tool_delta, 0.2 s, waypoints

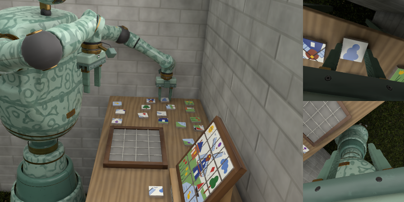R -182 401 1013, 0 100 -1, -35 -1 -94, 60. L 112 706 1655, 0 100 -1, 99 1 10, 47. Base. Camera 1504, 2 40 91, 100 -5 0

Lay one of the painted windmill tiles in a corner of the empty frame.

R500500500501500500500 L499499489499500501495 B500500500
